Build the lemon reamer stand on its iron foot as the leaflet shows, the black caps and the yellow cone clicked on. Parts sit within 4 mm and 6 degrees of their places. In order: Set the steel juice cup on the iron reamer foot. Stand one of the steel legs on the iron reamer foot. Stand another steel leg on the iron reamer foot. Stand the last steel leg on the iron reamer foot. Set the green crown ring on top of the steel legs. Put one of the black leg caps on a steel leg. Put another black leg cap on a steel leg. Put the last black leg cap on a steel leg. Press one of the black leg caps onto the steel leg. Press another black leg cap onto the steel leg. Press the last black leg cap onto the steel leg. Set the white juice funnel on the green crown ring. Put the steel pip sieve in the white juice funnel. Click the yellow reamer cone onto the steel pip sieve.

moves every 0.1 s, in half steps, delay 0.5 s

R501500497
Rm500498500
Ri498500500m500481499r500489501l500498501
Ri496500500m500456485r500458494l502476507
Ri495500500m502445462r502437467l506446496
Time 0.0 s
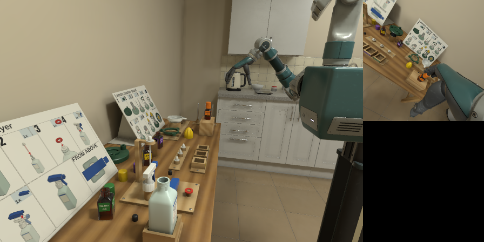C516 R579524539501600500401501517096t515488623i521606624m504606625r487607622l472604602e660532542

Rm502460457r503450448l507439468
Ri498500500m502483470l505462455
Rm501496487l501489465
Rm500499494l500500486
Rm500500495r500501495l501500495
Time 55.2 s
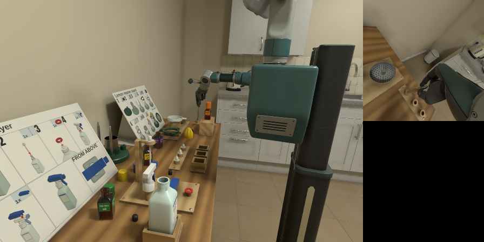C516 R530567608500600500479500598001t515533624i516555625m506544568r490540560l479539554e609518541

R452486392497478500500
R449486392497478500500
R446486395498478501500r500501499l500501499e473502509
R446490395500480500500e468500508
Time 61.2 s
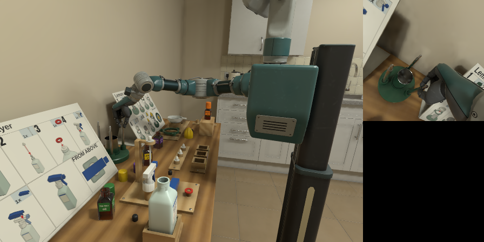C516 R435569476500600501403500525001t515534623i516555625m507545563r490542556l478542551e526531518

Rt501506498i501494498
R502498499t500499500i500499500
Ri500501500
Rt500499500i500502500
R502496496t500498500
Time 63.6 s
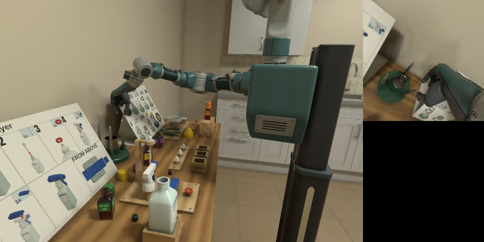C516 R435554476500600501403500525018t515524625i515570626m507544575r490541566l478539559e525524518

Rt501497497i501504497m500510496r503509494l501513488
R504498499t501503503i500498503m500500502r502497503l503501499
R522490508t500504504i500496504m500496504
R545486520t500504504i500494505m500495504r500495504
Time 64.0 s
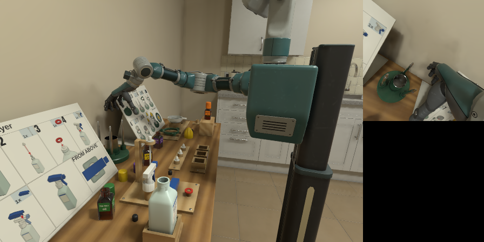C516 R435554476500600501403500525096t515471614i519623612m502610616r484599616l472578607e525524518

R570500536500498500500t500505504i500494505m500495504r500495504e556500550
R585522545
R589536554t500504502
R588540558499498498500t500501500i500497501m500499500
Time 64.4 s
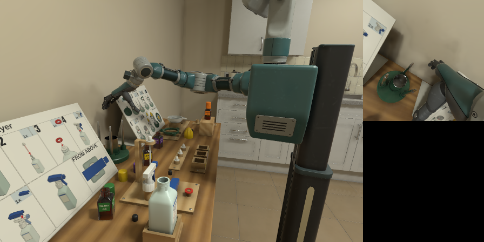C516 R435554476500600501403500525096t515464607i521629608m504629610r488630606l470620589e525524518

R583540562t500503502i500496502m500498501
R578540565500498500500t500501501i500500499m500501500
R572540573500498500500t500499500i500499500m500499500
R567542580499498498500t500499499i500502499m500501499e608496532
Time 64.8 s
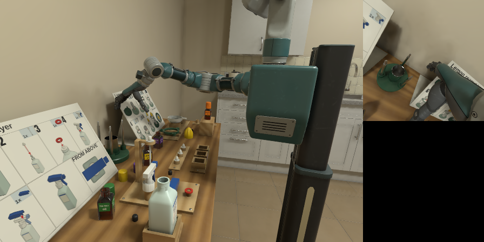C516 R447554483500600501403500524096t515471613i521622614m504622616r488623612l471618592e536525527

R558542584499498498500e601492524
R552542587500498500500
R544540593500498500500
R539538597
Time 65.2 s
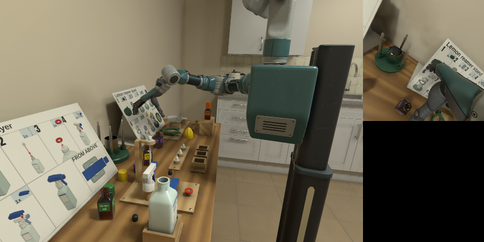C516 R464563496500600501403500523096t515474615i521618616m504620616r488622612l471618592e556529537

R533540599500498500500
R530544594
R523546579
R516546559
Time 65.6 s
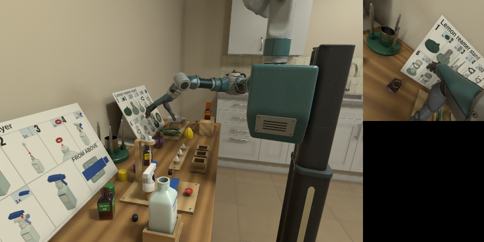C516 R476572514500600500402500521096t516473614i521620615m504621616r488622612l471618592e576529542

R509538531501498502500
R505526509
R502512499
hold
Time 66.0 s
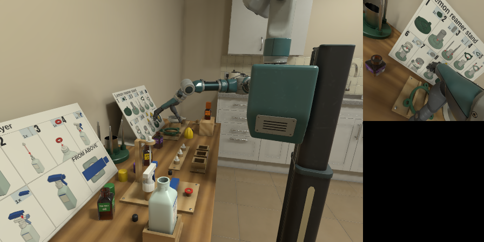C516 R482580534500600500402500520096t515473614i521621615m504621616r488622612l471618592e589528543

hold
hold
R500520500502500499500
R501540502t500503502i500497502m500498502r500497502l501497503
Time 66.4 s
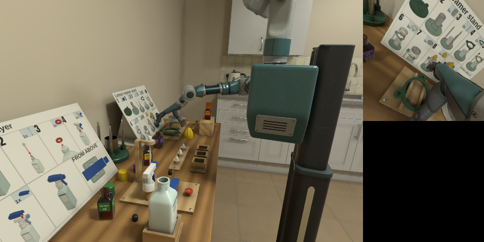C516 R485588542500600500402500519096t515473614i521621615m504621616r488622612l471618592e591529543

R501544502t500505504i500495504m500496504r500495504l501495504
R500528500500502500500t500505503m500495503r500495504l501495504
R500514497i500494504m500494504r500495503l500495504
Ri500493504m500494503r500494504l500495504
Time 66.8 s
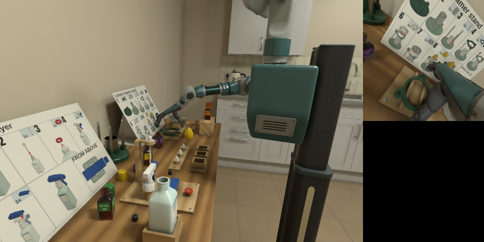C516 R485589542500600500402500519096t515473614i521621615m504621616r488622612l471618592e591529543

Rt500501501i500493504m500495503r500494503l500495504
Rt500502502i500499500m500495503r500495503l500495503
Rt500503502m500496503r500494503l500495503
Rt500500499m500495502l500496503
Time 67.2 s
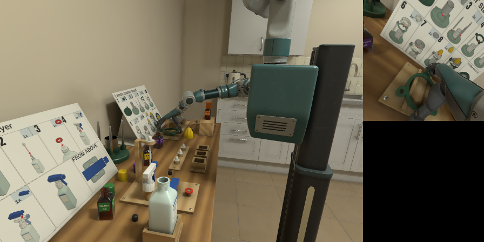C516 R484597543500600500402500520096t515478617i521616619m504617619r488617616l472613596e590531543

Rt500505502i500498501m500499500l500499501
Rt500511504i500494503m500498500
Rt499518505i500491503m500497500r500497501
Rt500518505i500491503m500494501
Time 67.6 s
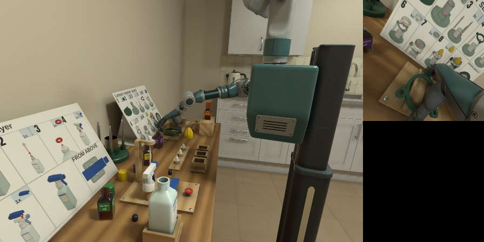C516 R484597543500600500402500520096t515479619i521611621m504611623r488610620l472606601e590531543

R502496496i499491503m501490502r500496501l500499501
R499472493t499513503i498490503m502487502
R497444487i498491503
R489418468m502488502e495476504
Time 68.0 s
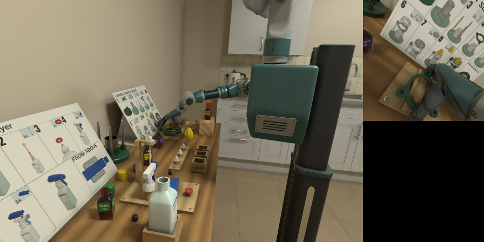C516 R484597543500600500402500520096t515483620i521610622m504611623r488608621l472604602e590531543

R483410444
R474416423
R470430411
R466442404
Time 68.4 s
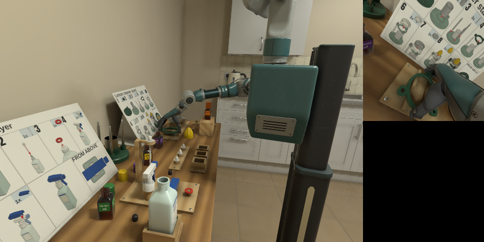C516 R484594542501600500402501520096t516485621i522608622m503612623r488604622l472602604e590531543

R462444402
R459450402t498512502m503487502
R453452404
R448456406e408494482
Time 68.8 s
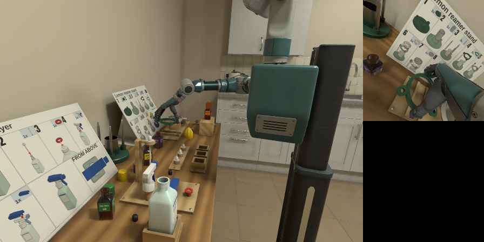C516 R480577531500600500402500520096t516485622i522608623m503612623r488604622l472602604e587527543

R442460408499498498500
R436462411
R430466413t498510502i496492502
R425470417
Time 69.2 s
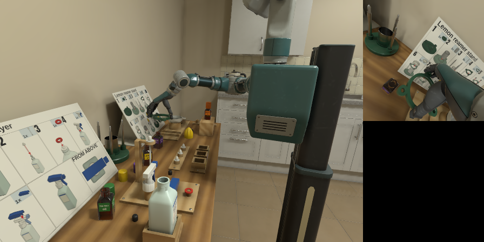C516 R473567512500600501402500520096t516486622i522608623m503612623r488604622l472602604e574528542

R422474422m504485503
R417480426e411484441
R412482429
R408486433
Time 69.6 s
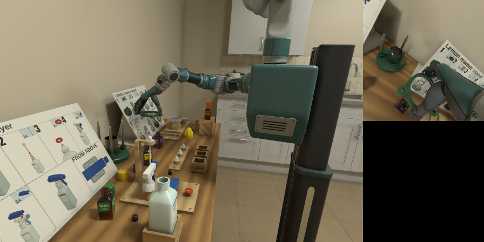C516 R460559493501600500402501519096t516486622i523608623m503613623r488604622l472602604e554527537

R409494438500500503500
R422508447
R441522462
R468528479
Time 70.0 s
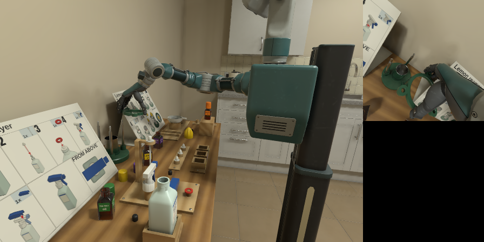C516 R444554478502600500402502519096t516486621i522607623m503612623r488604622l472602604e534525526

R491524492
R502514499
Rt497511502i495494501m505486502
hold
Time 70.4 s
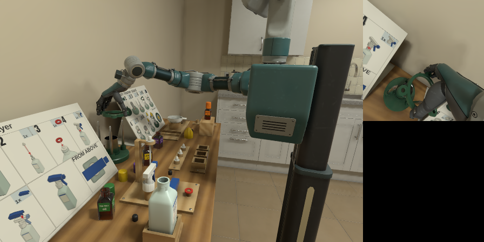C516 R426554466501600500402501519096t516486621i522607623m503612624r488604622l472602604e518523510

hold
hold
R502500496503500500500
R502506493507496499500t499510502i496493502m504487502
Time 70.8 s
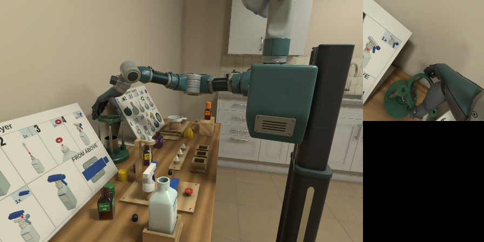C516 R424558465500600500402501519096t516486621i522607623m503612624r488604622l472602604e516525507

R501508492510492497500
R502510493
R502508496504498499500
R503510497m504486502
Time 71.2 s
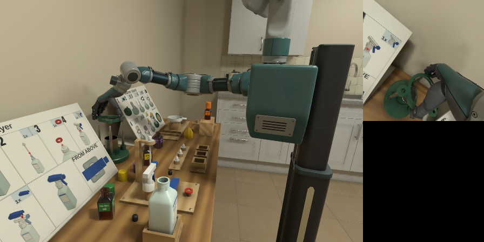C516 R424559465500600500402500519096t515486621i521608622m504612623r488604622l472602604e516526507

R500508497e499498498
R500510497
R502508499
R503510497
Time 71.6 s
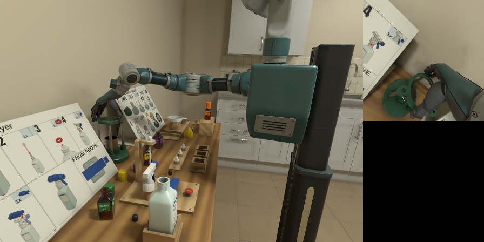C516 R424561464502600505401501516096t515486621i521608622m504612623r488604622l472602604e515525506

R502508496
R500508497
R500508497
R502510499
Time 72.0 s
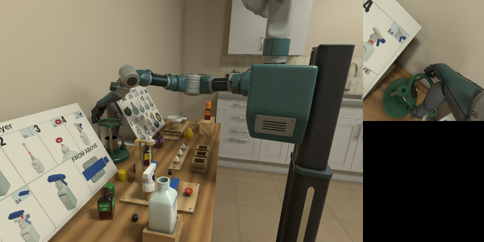C516 R424563464502600505401501516096t515486621i521608622m504612623r488604622l472602604e515526506

R503508497
R503508497i495492502m503486502
R502510496
hold
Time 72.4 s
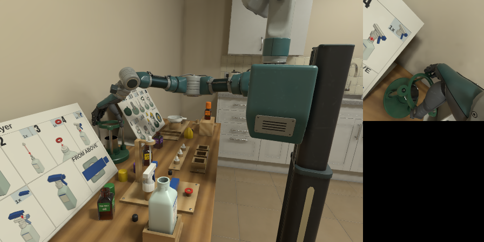C516 R424565464502600505401501516096t515486621i521608622m504612623r488604622l472602604e516527506

R500498497
R502498499
hold
hold
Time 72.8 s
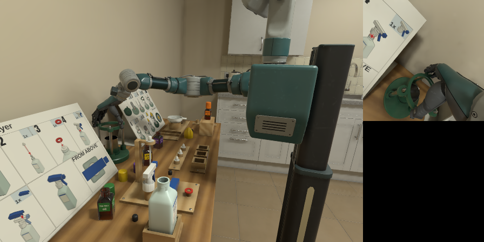C516 R424567464501600505401501516096t515486621i521608623m503612623r488604622l472602604e516528506

hold
hold
R500498497t499508502i497494502m502489502
Rt500503501i499498501m501496501l500501500
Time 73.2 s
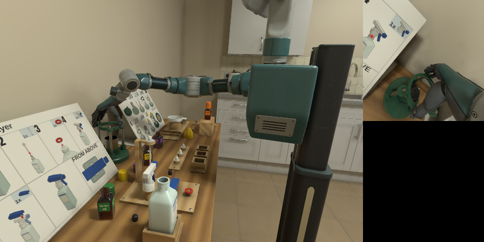C516 R423567464502600505401501516096t515486621i521608622m503612623r488604622l472602604e516528505

Rt500499500i500501500m500501500
R503496497t500499499i500501499m501501499r500502500
Rt500498499i499502499m501502499r500503499l500502499
R500492497t500498498i499502498m501502498r500503498l500502499
R500476497t499496497i500506496m500505495r500506496l500505497
R500458497t504490494i500510493m501508493r500510494l500513490
